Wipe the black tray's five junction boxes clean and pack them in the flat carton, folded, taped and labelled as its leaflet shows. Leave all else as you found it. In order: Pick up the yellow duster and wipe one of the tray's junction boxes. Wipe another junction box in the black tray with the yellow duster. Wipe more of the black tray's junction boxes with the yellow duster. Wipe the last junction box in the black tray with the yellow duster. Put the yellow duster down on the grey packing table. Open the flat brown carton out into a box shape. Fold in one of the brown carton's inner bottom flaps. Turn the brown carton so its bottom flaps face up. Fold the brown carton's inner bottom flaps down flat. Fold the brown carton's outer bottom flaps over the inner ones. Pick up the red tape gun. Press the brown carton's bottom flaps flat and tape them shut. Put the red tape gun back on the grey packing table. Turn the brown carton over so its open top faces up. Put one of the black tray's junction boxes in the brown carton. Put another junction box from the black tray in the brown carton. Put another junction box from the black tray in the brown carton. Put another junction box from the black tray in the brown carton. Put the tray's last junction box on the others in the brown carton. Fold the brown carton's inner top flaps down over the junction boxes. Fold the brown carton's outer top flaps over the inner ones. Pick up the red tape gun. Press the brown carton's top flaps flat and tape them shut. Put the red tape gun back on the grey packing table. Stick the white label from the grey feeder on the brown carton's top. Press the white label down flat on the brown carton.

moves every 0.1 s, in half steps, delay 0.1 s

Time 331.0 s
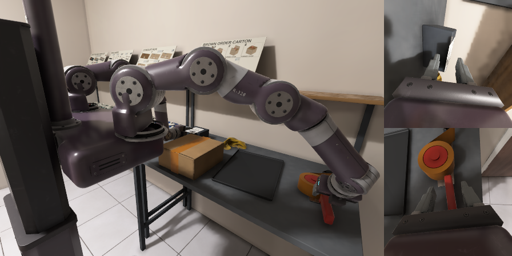C517 R615597377533571562588500453062e542513347 L497593526562517576511402513030e447517469

L498498499
hold
hold
R488490515503510514500 L496496499
R475484531508520529500 L497490497
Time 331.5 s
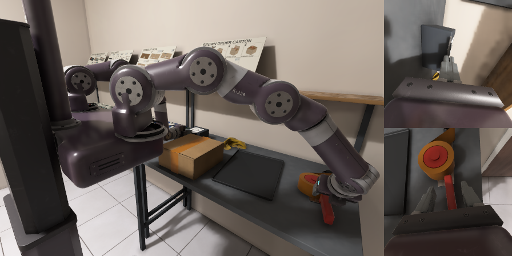C517 R615597377533571562588500453062e542513347 L497593526562516576510401513000e447517469

R459476544511530543500 L495486496
R448470551514536553500 L494484493
R444466551513538556500 L494482493
R441466552510538557500 L495484496
R435468563506536558500 L496484499
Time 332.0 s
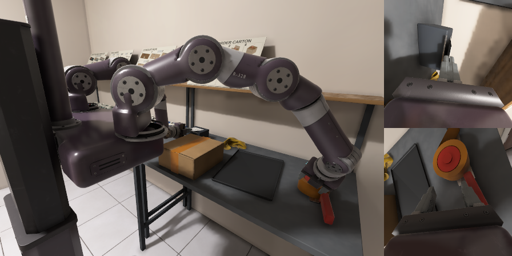C517 R605591389522575562564537433062e542501354 L496590525562517576511402513000e447513469

R429470573504532557500 L496484499
R420470585501526552500 L495480496
R415472594498518549500 L493476495500500500500
R409476598496510544500 L491474495
R407478597493506540500 L492474493
